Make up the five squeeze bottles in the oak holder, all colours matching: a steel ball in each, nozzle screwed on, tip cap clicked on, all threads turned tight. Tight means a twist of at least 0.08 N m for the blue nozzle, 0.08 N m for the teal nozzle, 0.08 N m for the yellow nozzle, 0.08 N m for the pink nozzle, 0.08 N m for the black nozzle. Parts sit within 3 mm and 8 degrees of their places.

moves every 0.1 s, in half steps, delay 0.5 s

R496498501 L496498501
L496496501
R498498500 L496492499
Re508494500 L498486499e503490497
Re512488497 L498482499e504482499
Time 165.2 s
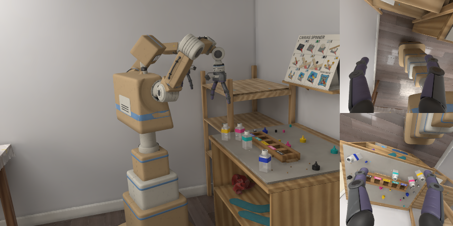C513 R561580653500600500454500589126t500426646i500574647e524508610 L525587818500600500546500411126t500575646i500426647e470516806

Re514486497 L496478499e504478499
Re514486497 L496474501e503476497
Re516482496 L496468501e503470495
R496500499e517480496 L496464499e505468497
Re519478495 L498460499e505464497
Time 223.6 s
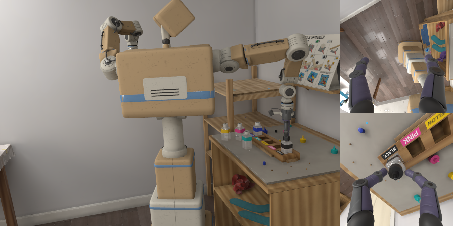C513 R640630628500600500533500595040t500471646i500528646e636516593 L443549739500600500599500486126t500575646i500426647e423477686

R498498498500384500500
R498498500500384498500
R498496498500384498500
R498496498500388500500
R496496497500386500500e500504498
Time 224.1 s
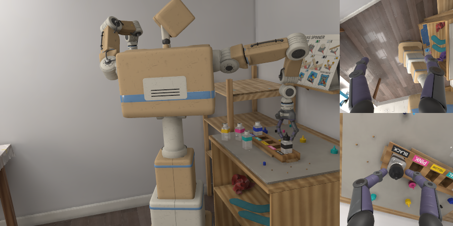C513 R640630628500600500436500577040t500471646i500528646e636516594 L443549739500600500599500486126t500575646i500426647e423477686

R496498499500386500500
R498496498500386500500
R498496498500386500500
R498496498500388498500
R498498500500386498500
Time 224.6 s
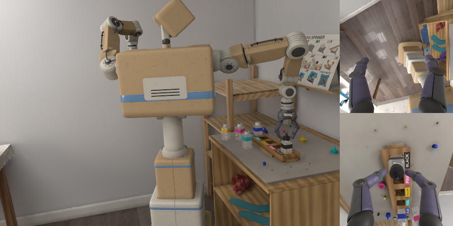C513 R640630628500600500402500483040t500471646i500528646e637514596 L443549739500600500599500486126t500575646i500426647e423477686

R498498498500386500500
R498498498500410500500t500504500i500495500
R498498498500456500500
Rt500504500
Rt500504500i500495500
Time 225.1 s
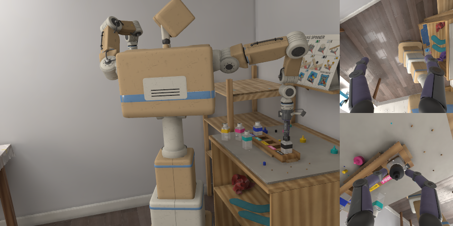C513 R640630628501600500465500406040t500471646i500528646e637514596 L443549739500600500599500486126t500575646i500426647e423477686

Rt500504500i500495500
Rt500499500i500499500
Rt500504498i500491497
R498498500500522500500t500510497i500484494
R498498500500564500500t500515495i500479492
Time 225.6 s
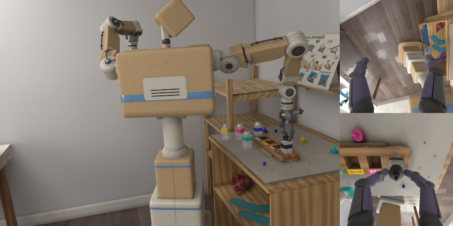C513 R640630628500600500515500401032t500475646i500524647e637513597 L443549739500600500599500486126t500575646i500426647e423477686

R496498497500596500500i500481493
R496498497500608500500i500480493
R498498498500608498500
R498498498500608498500
R496498497500608500500e500510490
R498498500502606500500
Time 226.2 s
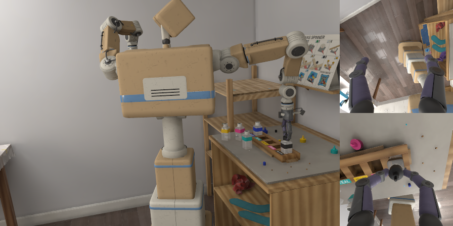C513 R640630628500600500485500401028t500477645i500521646e637514597 L443549739500600500599500486126t500575646i500426647e423477686

R498498500502610500500
R498498498500608500500
R498498498500606500500
R498498498500608500500
R498498498500606500500
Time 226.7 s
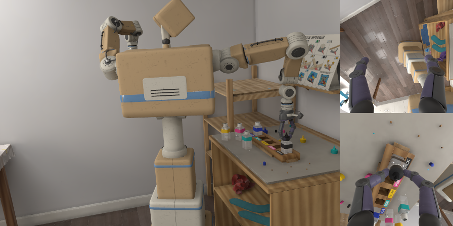C513 R640630628500600500410500457028t500477645i500521646e637515596 L443549739500600500599500486126t500575646i500426647e423477686

R498498498500608500500
R498498500500606500500
R498498500500608500500
R498498500500608500500
R498498498500608500500
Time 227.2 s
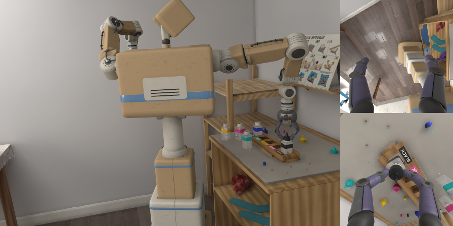C513 R640630628500600500414500551028t500477645i500521646e636515595 L443549739500600500599500486126t500575646i500426647e423477686

R496498497502610500500
R496498497502608500500e499508494
R498498498500608500500
R498496498500608500500
R498496498500594500500
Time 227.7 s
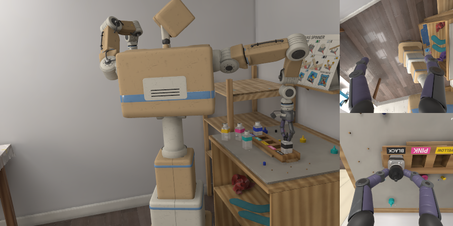C513 R640630628500600500494500600028t500477645i500521646e637516595 L443549739500600500599500486126t500575646i500426647e423477686

R498498498500568500500
R498498498500542498500
R498496498500520498500
hold
hold
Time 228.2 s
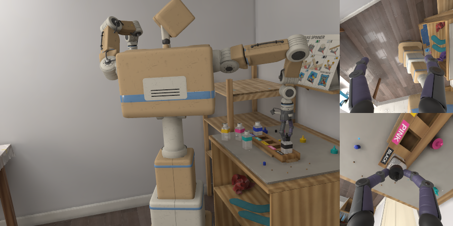C513 R640630628500600500579500561028t500477645i500521646e636517593 L443549739500600500599500486126t500575646i500426647e423477686

R498498500500524500500
R498498500500544500500
R498496500500534500500
hold
hold
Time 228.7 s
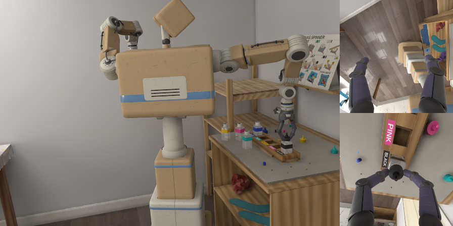C513 R640631628500600500592500539028t500477645i500521646e636517593 L443549739500600500599500486126t500575646i500426647e423477686

hold
hold
hold
hold
hold
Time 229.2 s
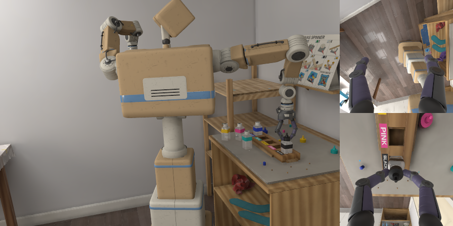C513 R640631628500600500598500519027t500477645i500521646e636518593 L443549739500600500599500486126t500575646i500426647e423477686

hold
hold
hold
hold
Rt500508498i500489497
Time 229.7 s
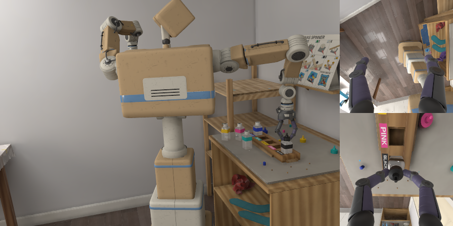C513 R640631628500600500598500520027t500477645i500521646e636518593 L443549739500600500599500486126t500575646i500426647e423477686

R499494496t500501500i500499500
Rt500498500i500502500
R496494499t500496500i500504500
R488486512500496500500i500504500
R477476528500486500500t500497500
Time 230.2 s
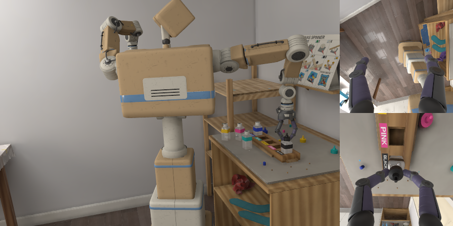C513 R640631628500600500598500520027t500477645i500521646e636517593 L443549739500600500599500486126t500575646i500426647e423477686

R457466549500464500500t500499500i500503500
R438460566500440500500t500501500i500501500
R427458573500422500500
R421458572500412500500t500501500
R419462569500406500500
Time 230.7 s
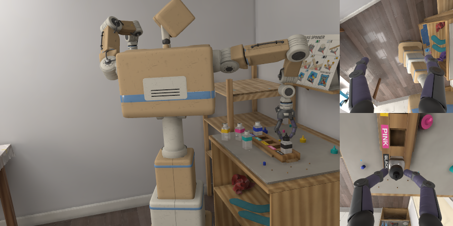C513 R639629629500600500598500522036t500473646i500525646e636517593 L443549739500600500599500486126t500575646i500426647e423477686

R421470568500408500500
R421484568500412500500t500499500e498554603
R426496566500420500500e491530610
R438512566500428500500e481514612
R448534564498436500500e476510603
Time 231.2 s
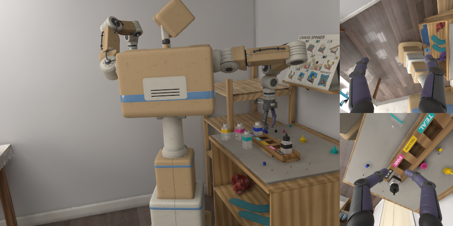C513 R622619647500600500566500575037t500473646i500527646e639523602 L443549739500600500599500486126t500575646i500426647e423477686

R463542552500452500500e476508581
R480536533502474500500e481506550
R489524516502488500500e490508525
hold
hold
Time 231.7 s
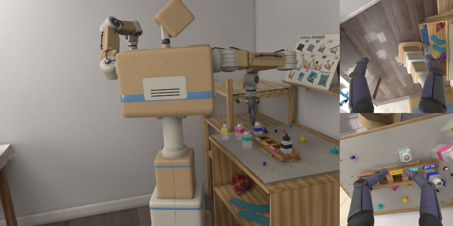C513 R603619666500600500496500600038t500472646i500527646e638533627 L443549740500600500599500486126t500575646i500426647e423477686

hold
hold
R499512496
R499526494
R499528494
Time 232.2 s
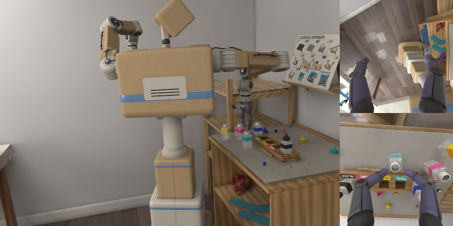C513 R599626672500600500478500598038t500472646i500527646e634535639 L443549739500600500599500486126t500575646i500426647e423476685

R499524496t500504500i500495500
R498514498
R496506497t500504500
Rt500504500i500495500
Rt500504500i500495500
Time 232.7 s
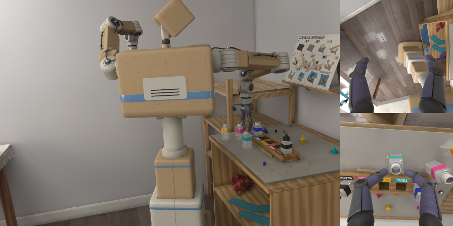C513 R600630672500600500478500598038t500472646i500527646e634537639 L443549739500600500599500486126t500575646i500426647e423477686

Rt500504500
R500494500t500504500i500495500
R504480503500502500500t500503499i500495498
R513464508t500506498i500489496
R530450517500504500500t500510496i500484493
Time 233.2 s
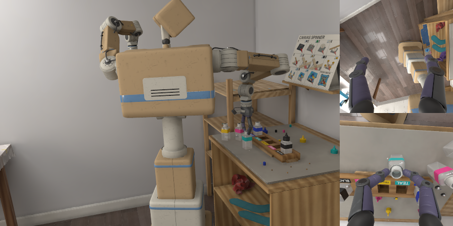C513 R599633672500600500478500598027t500478646i500521646e633539639 L443549739500600500599500486126t500575646i500426647e423477686

R547444524500506500500i500485494e508464491
R570456530500506500500t500511496i500485494e508464489
R585472535500506500500i500485495
R585486535500506500500
R570496530500504498500
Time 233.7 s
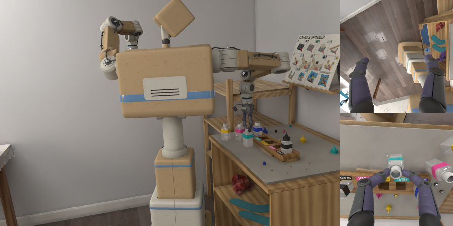C513 R602628673500600500479500598022t500480646i500518646e634537638 L443549739500600500599500486126t500575646i500426647e423477686

R547504520
R530506513
R513502506
hold
hold
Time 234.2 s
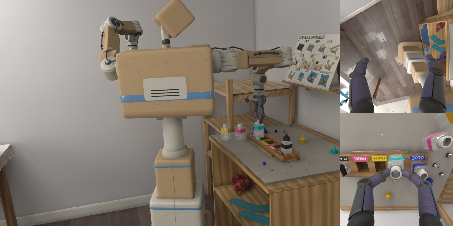C513 R622621682499600500485500599021t500480645i500518646e636530635 L443549739500600500599500486126t500575646i500426647e423477685

hold
hold
R496498497500504498500
R496500499500508498500
R496500499500510498500
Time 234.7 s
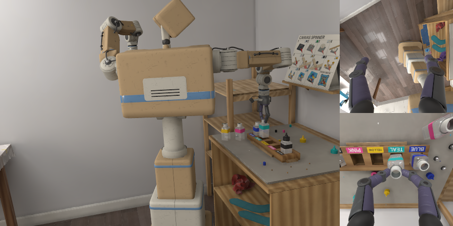C513 R628622685500600500485500599021t500480645i500518646e635531637 L443549739500600500599500486126t500575646i500426647e423477685

R496500499498510500500
R496502499
R498506498
R498514498
R498520498
R498520498
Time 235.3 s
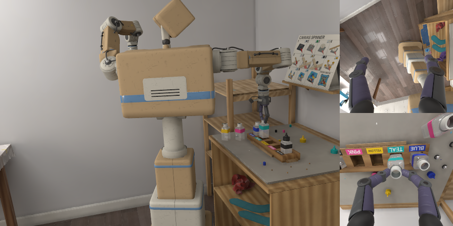C513 R627623685501600500490500599021t500480645i500518646e635531637 L443549739500600500599500486126t500575646i500426647e423477685

R496520497
R496518497
R498514498
R498508498
hold
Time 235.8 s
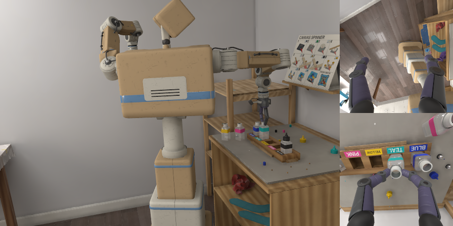C513 R627626685501600499492501600021t500480645i500518646e634533638 L443549739500600500599500486126t500575646i500426647e423477685

hold
hold
R498496498t500508497i500489496
Rt500503499i500496499
Rt500499500i500501500
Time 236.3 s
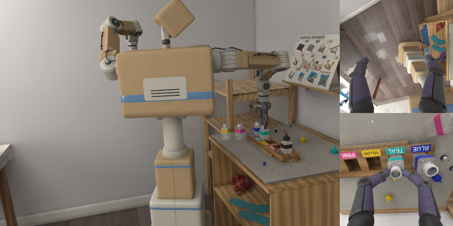C513 R627631685501600499492501600021t500480645i500517646e634535639 L443549739500600500599500486126t500575646i500426647e423477685

R494494499t500497500i500503500
R484484499t500495500i500505500
R471474503500498500500t500494500i500507500
R449466512500490500500t500496500
R425462524500478500500
R413468536500460500500i500502500e471488560
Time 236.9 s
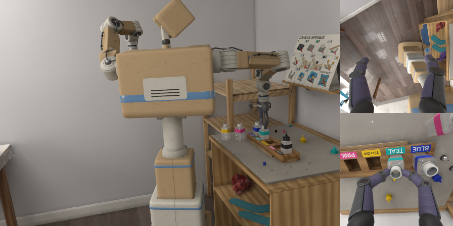C513 R627631685501600499492501600023t500479646i500519646e634535639 L443549739500600500599500486126t500575646i500426647e423477685

R404474548500444500500e458478580
R405486557500434500500e447484586
R404494563500430502500e436492586
R408500563500432502500
R410502562502438500500
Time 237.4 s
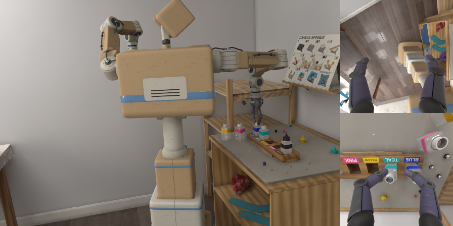C513 R615624689501600500480501598036t500473646i500526646e632533643 L443549739500600500599500486126t500575646i500426647e423477685

R418506553502454500500
R431508545500470500500
R450510532500484500500
R468508519
R486504508
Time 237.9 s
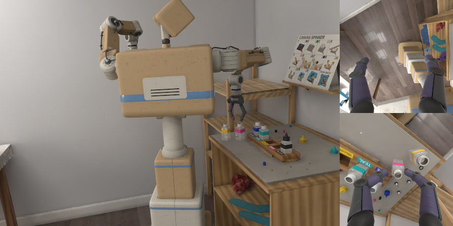C513 R591623705501600499428501570037t500473646i500527646e618530663 L443549740500600500599500486126t500575646i500426647e423476686

R496500499502500500500
hold
hold
hold
hold
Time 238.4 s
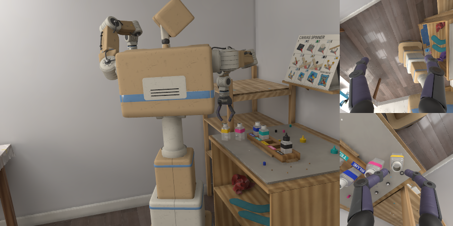C513 R577626715501600499416501554037t500473646i500527646e603532675 L443549740500600500599500486126t500575646i500426647e423476685

hold
R501498496
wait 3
R501512494
R501526494
R501528496
R501524496t500504500i500496500
R499514496
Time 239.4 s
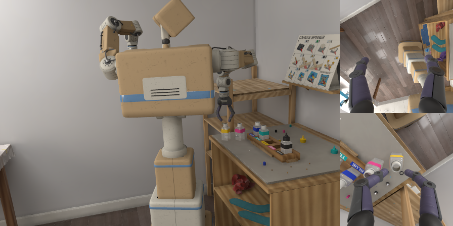C513 R577626715500600500416500554037t500473646i500527646e603532675 L443549740500600500599500486126t500575646i500426647e423476685

R498504498i500496500
Rt500504500i500496500
Rt500504500i500496500
Ri500496500
R501496494t500504500i500495500
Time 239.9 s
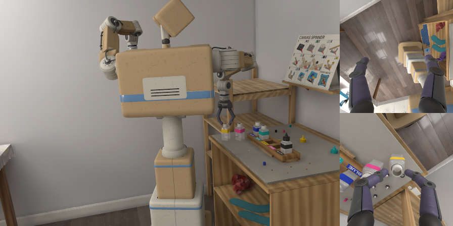C513 R577632714500600500416500554036t500474646i500526646e603536675 L443549740500600500599500486126t500575646i500426647e423476685

R503484482t500502500i500496499
R510472467t500506498i500490497
R520462445500498502500t500510496i500484494e547474474
R531456424500492502500
R547458407500478500500t500511496i500484494
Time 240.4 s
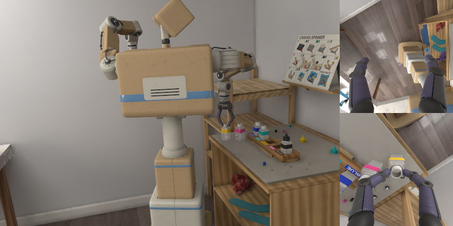C513 R577633714500600500416500554025t500480646i500521647e602537675 L443549740500600500599500486126t500575646i500426647e423476685

R557462402498462500500i500484494
R570468400498448500500
R577476408498444500500
R584484415498442500500
R592488423498442500500
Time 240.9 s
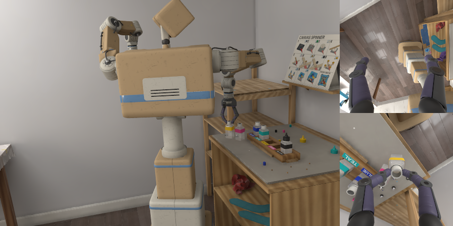C513 R582625702500600501414500551021t500481645i500519646e613532668 L443549740500600500599500486126t500575646i500426647e423477685

R599494432498448500500
R601500442498456500500
R597506456498474498500
R586510470500490498500
R564510485
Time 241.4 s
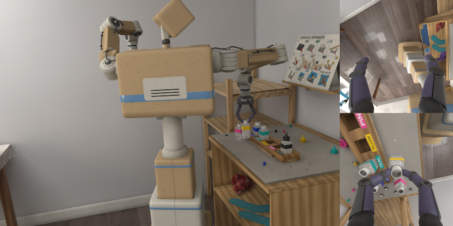C513 R603619678500600501400500505021t500481645i500519646e632527644 L443549739500600500599500486126t500575646i500426647e423477685

R540510493
R517504497
hold
R498496498
hold
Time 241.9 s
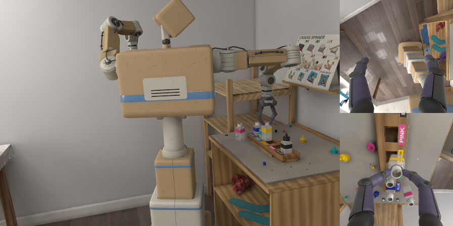C513 R628621666499600500402499480021t500481645i500519646e639528620 L443549739500600500599500486126t500575646i500426647e423477686

hold
hold
hold
R494496501
hold
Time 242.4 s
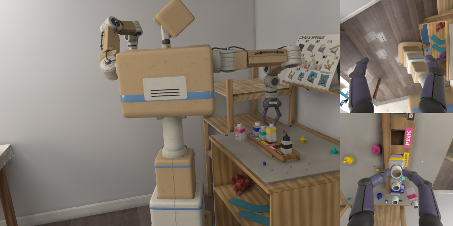C513 R632622665500600500402500479021t500481645i500519646e639529618 L443549739500600500599500486126t500575646i500426647e423477686

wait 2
R498500500
R496502501
R496504501
R498506500
R498514498e500496510
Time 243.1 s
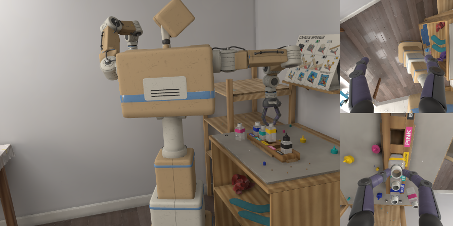C513 R632622666500600500402500479021t500481645i500519646e639529618 L443549739500600500599500486126t500575646i500426647e423477686

R498520498
R498520500
R496520497
R496518497
R496514497
